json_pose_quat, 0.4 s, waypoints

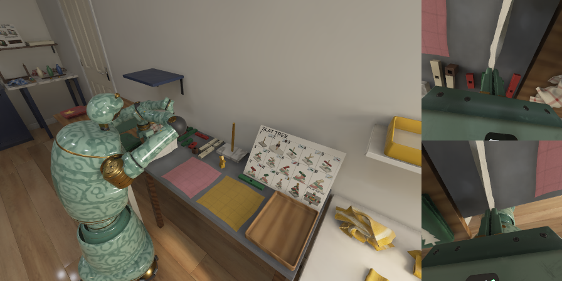R 358 38 131, 0 0 -100, 17 -98 0, 2. L 533 68 130, 0 0 -100, -17 99 0, 2. Base. Camera 77 -954 789, 51 67 -55, 79 -61 -1
{"right": {"position": [0.358, 0.038, 0.131], "rotation": [0.001, -0.996, -0.087, 0.001], "gripper": 0.002}, "left": {"position": [0.533, 0.068, 0.130], "rotation": [0.001, 0.085, -0.996, -0.001], "gripper": 0.002}, "base": [0.000, 0.000, 0.000]}

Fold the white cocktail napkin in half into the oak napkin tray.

{"right": {"position": [0.360, 0.031, 0.157], "rotation": [0.000, -0.996, -0.088, 0.003], "gripper": 0.000}, "left": {"position": [0.535, 0.060, 0.156], "rotation": [0.002, 0.086, -0.996, -0.001], "gripper": 0.000}}
